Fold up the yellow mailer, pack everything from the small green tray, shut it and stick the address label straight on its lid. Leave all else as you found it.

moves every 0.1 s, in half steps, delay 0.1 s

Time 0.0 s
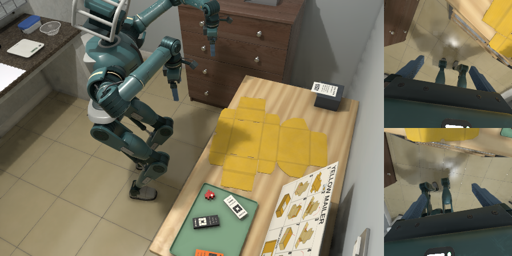C548 R462715495500600501493501400110e414673438 L503729585500600500493500400110e458685645

hold
R500494500 L500494500
R500482500e500482500 L500480500e500482500
R500464500e500464500 L500464500e500464500
R500452500e500454500 L500454500e500454500
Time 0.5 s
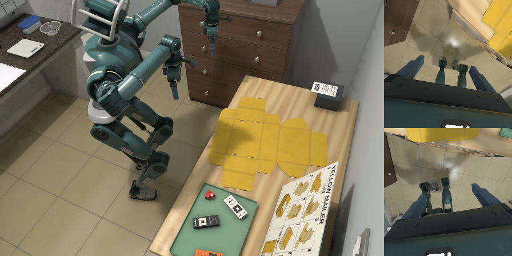C548 R462710495500600501493501400110e414670438 L503725585500600499493499400110e458681645

R500450500e499454502 L500450500e500454500
R500452500e499456502 L500452500e500456500
R500462500e500460500 L500462500e500460500
R500478500e501468498 L500478500e501468503
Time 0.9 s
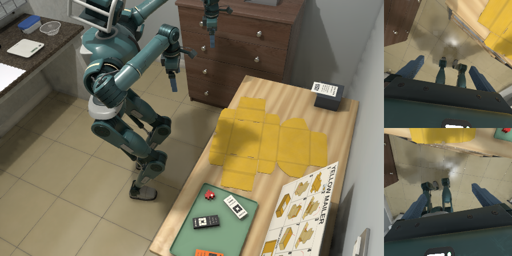C548 R462700495501600501493501400110e414660438 L503715585500600499493499400110e458672645

hold
hold
hold
hold
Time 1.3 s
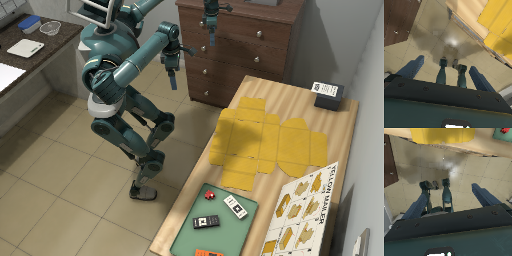C548 R462700495500600501493501400110e414658438 L503714585500600500493500400110e458670645

hold
B503500497
B513499488
B526497475
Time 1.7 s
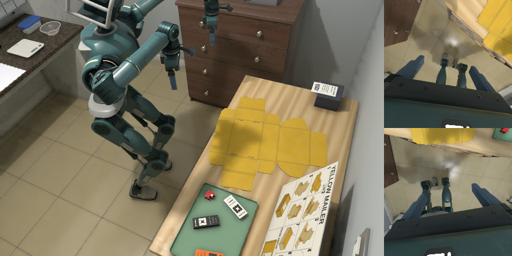C548 R462699494501600501492501400110e415658437 L505714584500600499491499400110e462670644

B539494462
B550493451
B557492444
B561491441
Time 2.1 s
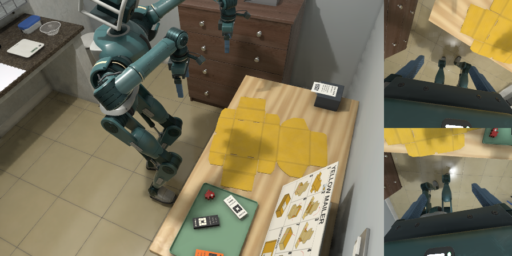C548 R473699478501600501478501402110e418658428 L528714561500600499478499403110e493670627

B561490441
B558491443
B551492449
B541494459
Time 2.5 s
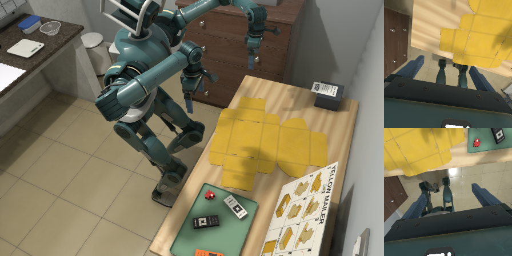C548 R483700456501600501462501408110e420658417 L551715528500600500462500408110e528670600

B530496470
B517498483
hold
hold
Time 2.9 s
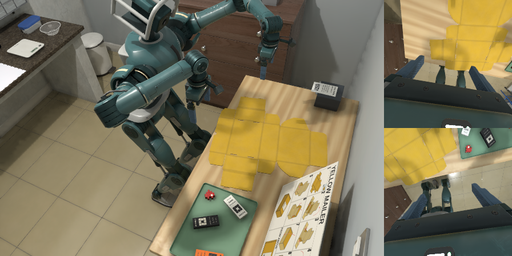C548 R486700448501600501456501410110e420658413 L558715516500600500456500410110e539670589

hold
hold
hold
hold
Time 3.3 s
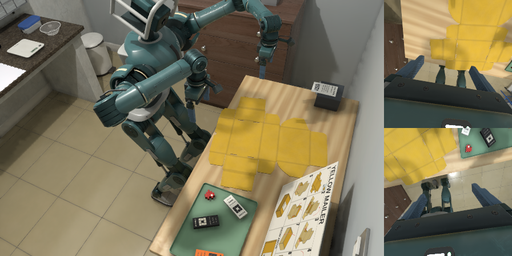C548 R485699449501600501457501410110e420658413 L557714517500600500456500410110e538670589

hold
hold
L497502497497498501500
L491502491496496505500
L483502484491492509500
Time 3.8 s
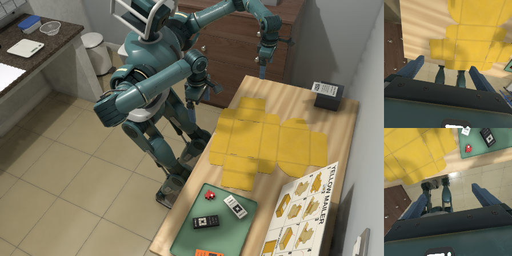C548 R485699449501600501457501410110e420658413 L556715516498600498458497409110e538670590

L477504477485488513500e500502504
L469504471483484519500e499500506
L461500465481480522500e501504507
L455496458477474527500e503508508
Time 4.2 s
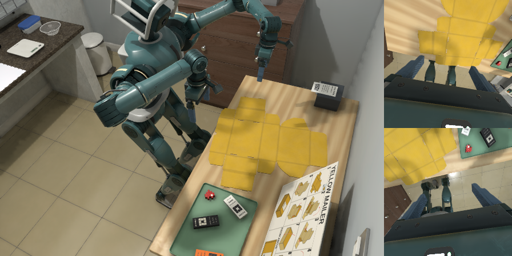C548 R485699449501600501457501410110e420658413 L550715510487598485470482406110e539671590

L450490454476470535500e501510512
L446482450475466541500e502510510
L446472445474460548500e503512512
L445460443476456555500e502514514
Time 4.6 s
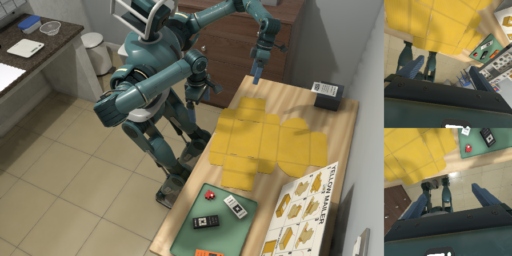C548 R485699449501600501457501410110e420658413 L539711499466586462503460408110e539673593

L446450443477452562500e502514516
L455438443479448572500e503516519
L465426445483446582500e503516517
L479418449489444589500e502518521
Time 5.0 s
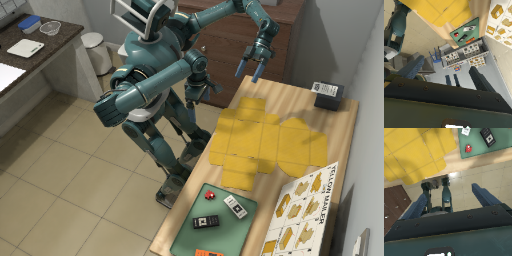C548 R485699449501600501457501410110e420658413 L529698487449555434557464426110e539676596

L496414455492444597500e502516516
L518414460495444605500e501516518
L539418467500446614500e501522522
L557430475502448619500e501520518
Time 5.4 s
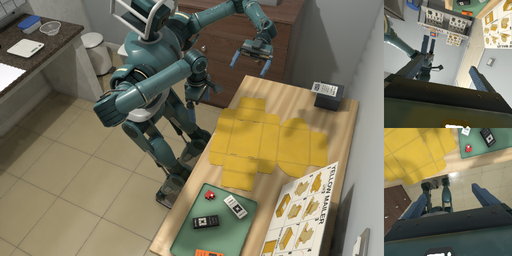C548 R485699449501600501456501410110e420658413 L532680478455513412588523459110e540679600

L571446483505452622500
L581466490507456628500
L583490495510460629500
L581516499510464629500
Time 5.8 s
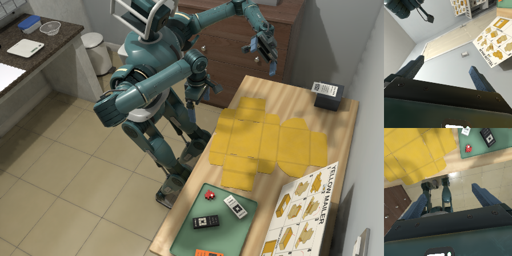C548 R485699449501600501457501410110e420658413 L549672476488490401539591486110e540683603

L570538500511468628500
L557560499515470625500
L540576498515474623500e502502496
L525594498520474623500e503506493
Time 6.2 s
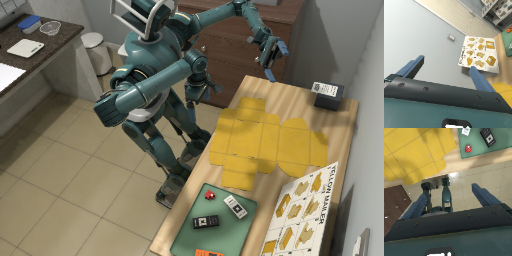C548 R485699449501600501457501410110e420658413 L561684475515502401450586494110e540685604

L511614500525470625500e505510489
L495634511532464626500e505506485
L485640528538456616500e504504486
L480636546543454600500e503508493
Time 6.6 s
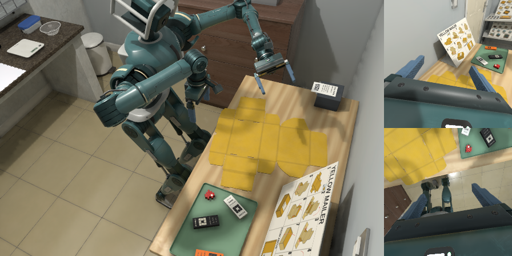C548 R485699449501600501456501410110e420658413 L561711478521542412403515484110e541686601

L478622560544454583500e502510495
L480606570545454566500e502514501
L481590577544454554500e501514503
L480578581543454545500e500510504
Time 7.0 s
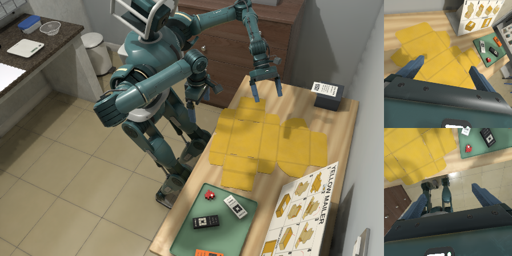C548 R485699449501600501456501410110e420658413 L556735492515577438417475449110e541689602

L480566581543456537500e500508504
L480554579539460530500e500508500
L482544575537464525500e499506506
L484534571535466520500e500510504
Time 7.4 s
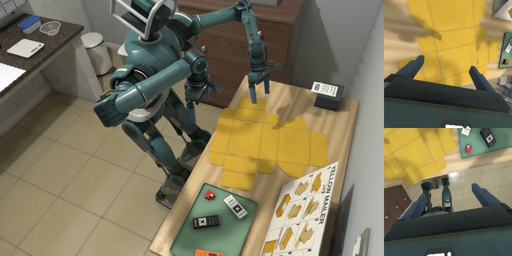C548 R485699449501600501456501410110e420658413 L552748510509594467444477420110e541691603

L484526565532468516500e500510504
L486520557527472512500e500506500
L486516551524478511500e499502502
L488512543523482508500e500504504
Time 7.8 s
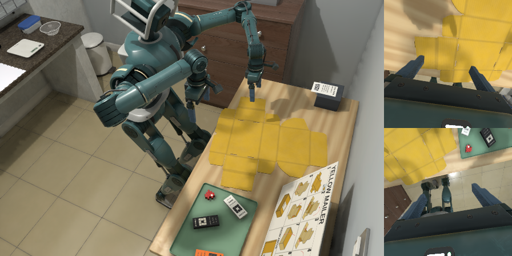C548 R485699449501600501456501410110e420658413 L548752522503599489465490407110e541693604

L489508535517484505500e500504500
L493504525514488504500e501506498
L496502518510492502500e501506498
hold
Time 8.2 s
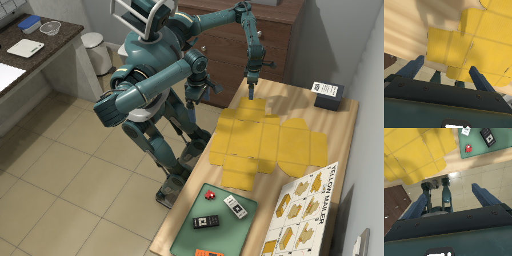C548 R485699449501600501457501410110e420658413 L547753528500600500474500403110e541694604

L498502504
hold
hold
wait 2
R501502503502502501500
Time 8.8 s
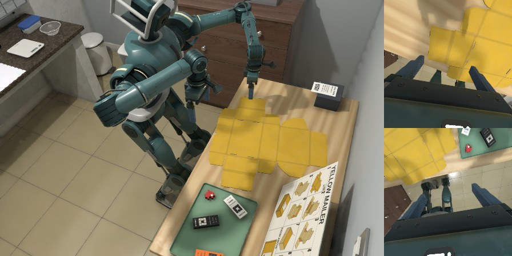C548 R485699449501600501456501410110e420658413 L546754529500600500474500403110e541694604

R504506511506504501500
R508510521513510499500
R513512530518514499500
R517514540524520500500
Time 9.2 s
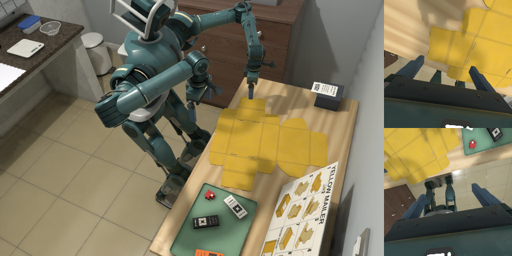C548 R487701453501600509451509414110e421659413 L546754529500600500474500403110e541694604

R521516551531526503500
R526516560537532505500e513506499
R530514566542538508500e515508500
R535510570547544512500e518514495
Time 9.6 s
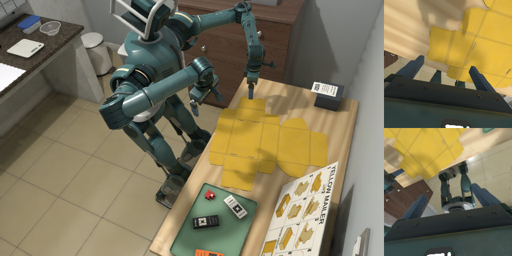C548 R492705465502594535432527432110e425661412 L546754529500600500474500403110e541694604

R540504572552552516500e520518494
R548498574556560523500e521520492
R556494571561566531500e523522493
R566488562564572539500
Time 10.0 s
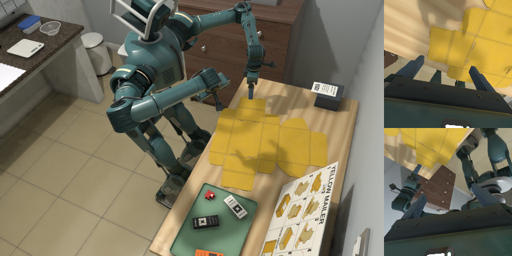C548 R502704481510573567407530480110e430664411 L546753529500600500474500403110e541694604

R577486549567576547500
R588490533570580553500
R599498513573586563500
R604510492574588570500
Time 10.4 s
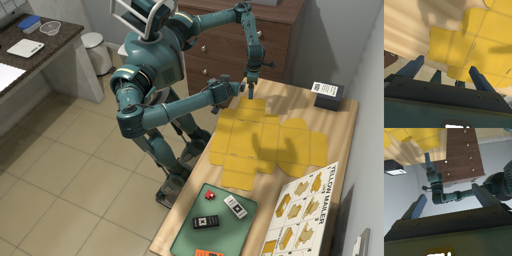C548 R521702488533542585411484542110e436671410 L546754529500600500474500403110e541694604

R608528469576590575500
R606554449578592581500
R597582429578594585500
R579610415576596586500
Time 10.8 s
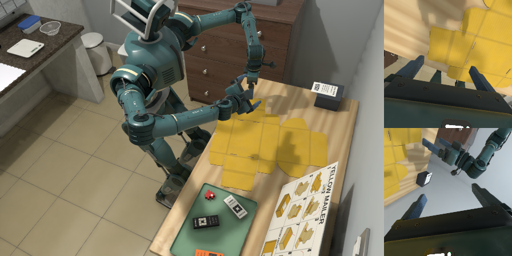C548 R543713479567527569479417552110e441679409 L546754529500600500474500403110e541694604

R557636405575600588500
R529660401571602586500
R498674401564602583500
R492632409555598568500
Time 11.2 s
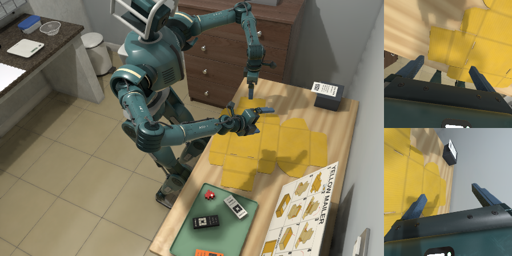C548 R551746458581549531555417489110e445689408 L546754529500600500474500403110e541694604

R507558420544592548500
R514512434538586537500e521512507
R504504447536578533500e522510510 L500500500
R486510457535574535500e518514508 Le500500500
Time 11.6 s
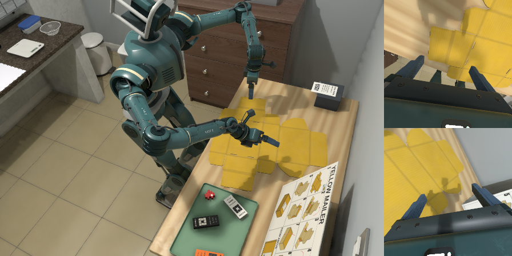C548 R552754444572570500550449430110e449693410 L546754529500600500474500403110e541694604

R470514460532570536500e513512506
R453512457528566536500e505504502
R443514461524560539500e502506501
R440508471524554539500e498504499
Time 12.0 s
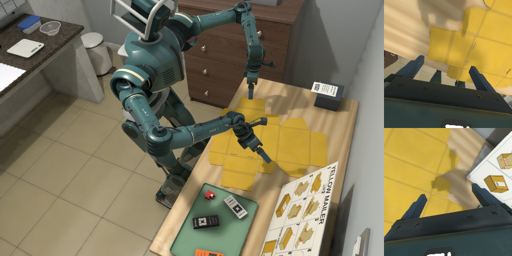C548 R542757435546588488518478404110e451695410 L546754529500600500474500403110e541694604

R439504484521546536500e496502498
R440500491518540532500e496502498
R444496497517534531500e496502498
R452494500514528528500e500504500
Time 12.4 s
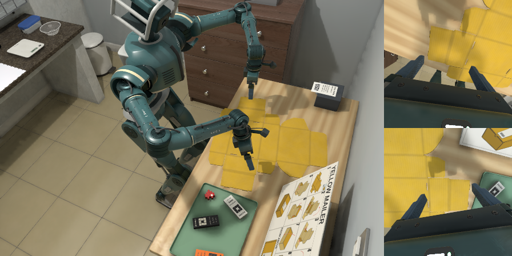C548 R530757433519598492491494401110e450695410 L546753529500600500474500403110e541694604

R459492504512524523500e498504499
R468492503509518519500e498502499
R475492502508514517500e500500500
R483494503506510511500e500500500
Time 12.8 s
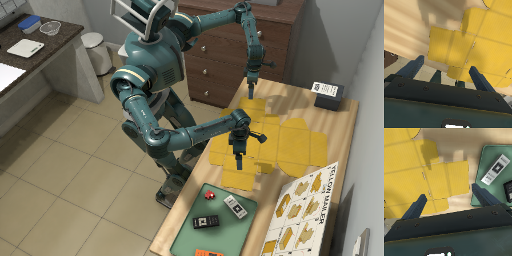C548 R522755434503600498476499403110e450696410 L546753529500600500474500403110e541694604

R489498504504504506500e500500500
R496500500501502503500e500500500
Re500502500
R500500500
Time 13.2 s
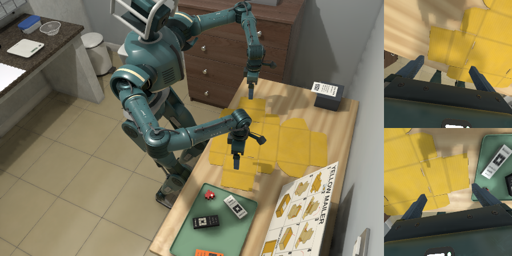C548 R521755434500600500474500403110e450696410 L546754529500600500474500403110e541694604

hold
hold
hold
R501524498498500490500 L500524500498500490500
R501548498494500480497 L501550498496500481497
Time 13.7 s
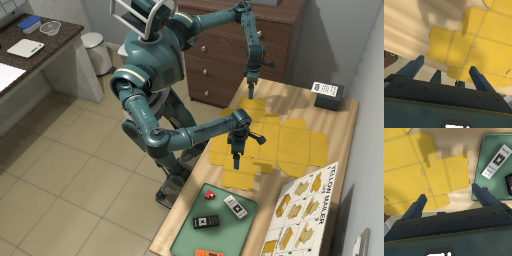C548 R521757434503600499474500403110e449697409 L547755529503600499474500403110e541694604

R499564497492500473500 L501568498492500474500
R500570496493500471500 L503572499491500470495
R500574496492498468500 L503574499491500470500e498528499
R501570498492498468497 L501572498491500470500
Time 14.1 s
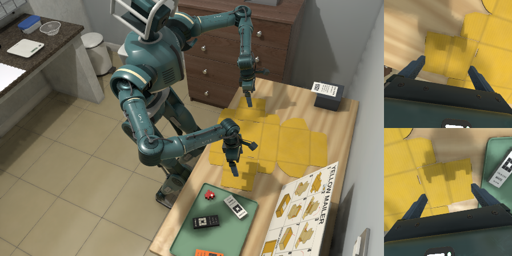C548 R521772433524597493474500403107e441704406 L547771528524597494474500403105e541701605

R500560500495500476500 L499562497493502477500
R500550500498500486500 L499552497494502484500
R501538498497500492500 L500540500497500492500
R498528499 L500528500
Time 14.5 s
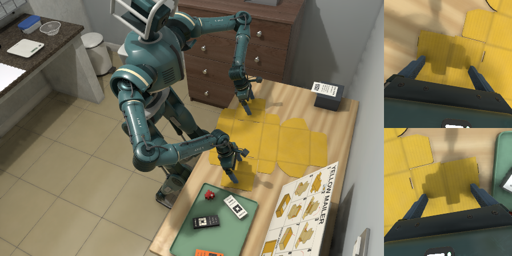C548 R521783432536593490474500403104e437710406 L547782528536593490474500403105e540708604

R499516502 L500516500
hold
hold
R501512512501508503500e515502505 L518508504502504501500
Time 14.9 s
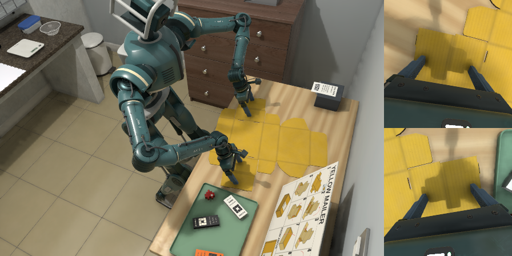C548 R521783433538592490474500403103e437710406 L547783528536593490474500403105e540708604

R504512521501518503500e527502508 L536508507502510501500
R509512535501524503500 L552510510499512502500
R514512543501526503500 L560510509500512500500e497486516
R515512546501524503500 L562510508502514501500e499486508
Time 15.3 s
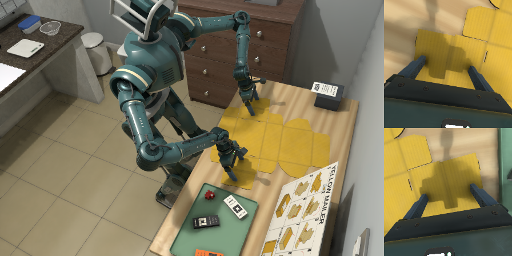C548 R523783438536592485460500408103e443711408 L555783529535593487466500406105e540706607

R513512541501522503500 L561510505500516500500
R508512527501514503500 L559510504500514500500
L561510505500514500500
R502512505 L561510505500514500500
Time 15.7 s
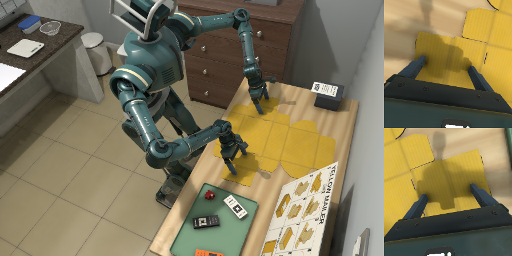C548 R524783444534592481450500413104e448713411 L567783530534593483456500410105e539705608

R499508502 L555506505500512500500
R499486502501496503500 L537484501500508500500
R498462505499492502500 L515458491501502503500
R498452523498476499500 L492450459505498509500e514472458
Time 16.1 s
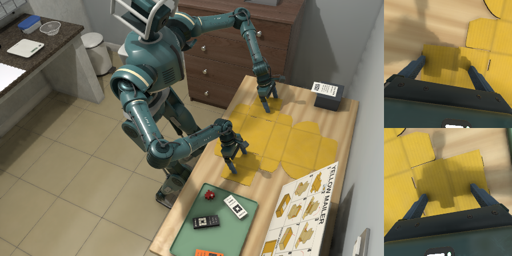C548 R524780444533593482453500412104e448711410 L575779530531593482451500413105e539703608

R495466541498458499500 L479462429512496516500
R494480548498448499500 L474478410517496521500
R492490551498446499500 L471484402517496521500
R492492553498446499500 L468486400516496523500
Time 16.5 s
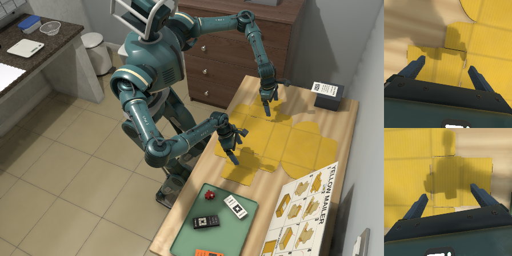C548 R523774454539592493486499401104e447708409 L569773512518598493453502412105e544700587

R492492553498446499497 L469486403516496523500
R492492551498446499500e506486501 L473488413513496519500e484502383
R492492551498446499500 L478490431511496516500
R492492553498446499500 L488494462
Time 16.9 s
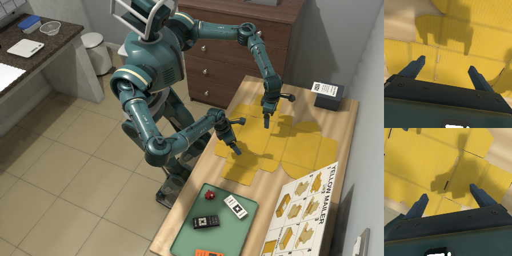C548 R521772466539592508527497404101e448706409 L563771493503600504455505411105e541701562

R490494552498446499500 L495500487
R489494554498446499500 L500500500500500500500
R488492552498446499500
R489492550498446499500
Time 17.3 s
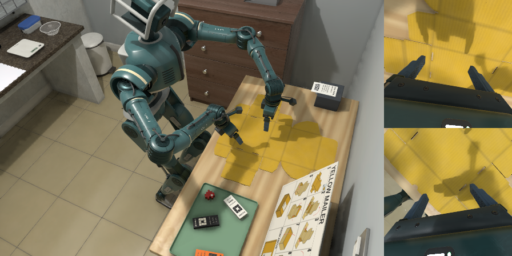C548 R519771477534592521562495422101e451705411 L563770492502600505456505410105e540701560

R489492550498446499500e524486511
R489492550498448499500
R490494546498452499500
R494496528500470500500
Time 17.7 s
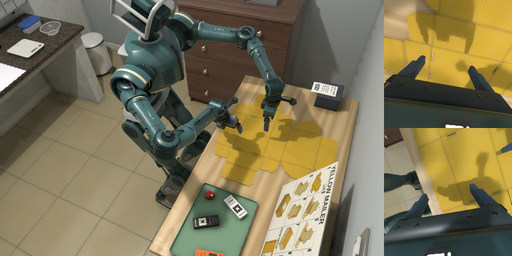C548 R516769488524592531587493452101e457703414 L563770492502600504456505410105e540701560

hold
R497500501500498500500
hold
R500504500 L499504497
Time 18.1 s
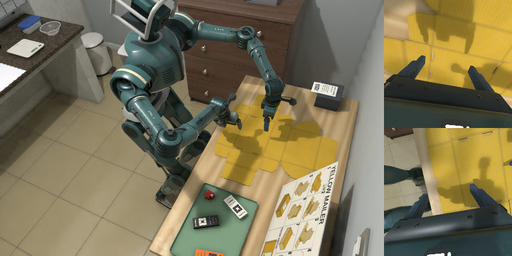C548 R516769489523592532590493456101e457703414 L563771492502600504456505411105e540701560

R503524503500498500500 L493522490500498500500
R504544506 L488542484500496500500
R504552506500498500500 L488552484
R503550503500498500500 L489550486500498500500
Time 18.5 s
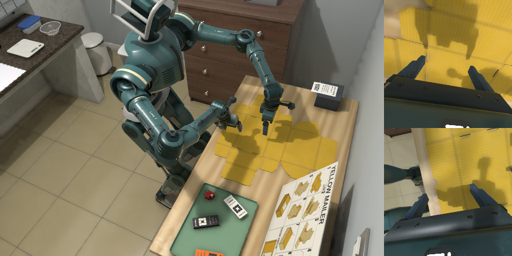C548 R517777490522592533590493458101e459708416 L561778489502600504457505410105e539706557

R501540503 L494540493
R502528501 L499530497
R500516500 L500518500
hold
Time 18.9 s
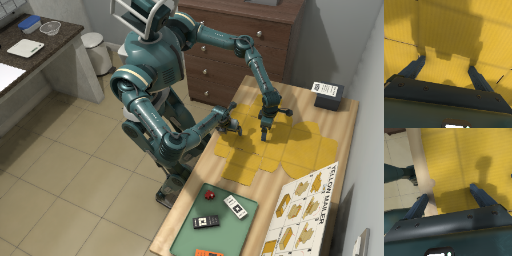C548 R517783490522592533591493458101e459711417 L560784488502600504458504409105e538709555

hold
R500506500
R501508498
R501510498
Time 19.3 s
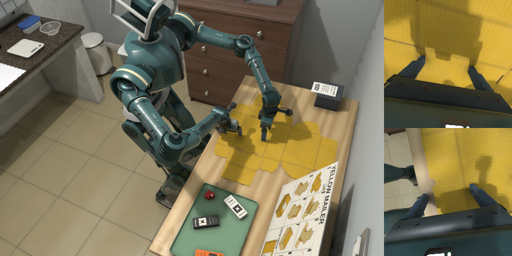C548 R517783490522592533591494458101e459711417 L560784488501600503458503409105e538709556

hold
hold
L497514503
R503508499 L496522505
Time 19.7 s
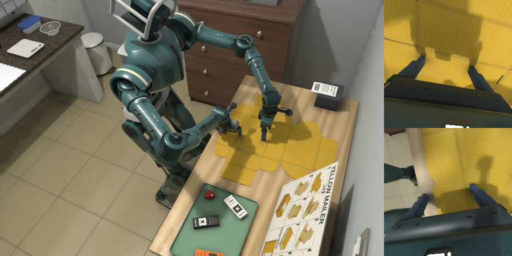C548 R517783490521592533591494458101e459711417 L560784488502600503458503409105e538709556

R511506494 L492528508
R523506488 L491534509
R528504486e507494503
R525504489 Le494506489
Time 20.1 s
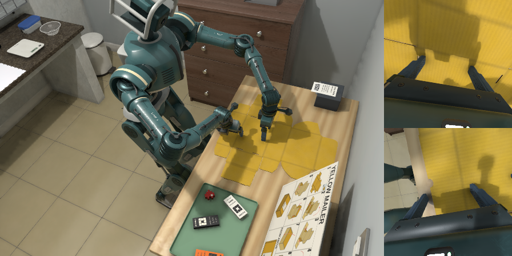C548 R519783489520592534591495458102e460711417 L560784488502600500458500409105e538710558

R517504492 L491532509
hold
hold
hold
L490538513
